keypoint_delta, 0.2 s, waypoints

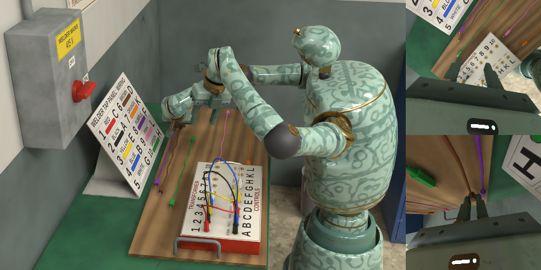R -75 944 1816, 9 70 70, -99 1 12, 14. L 8 710 1391, -24 96 17, 92 17 36, 52. Base. Camera 993, 0 48 88, 100 -1 0

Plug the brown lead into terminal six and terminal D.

R500500500486500502513500498 L500500500 B500481500
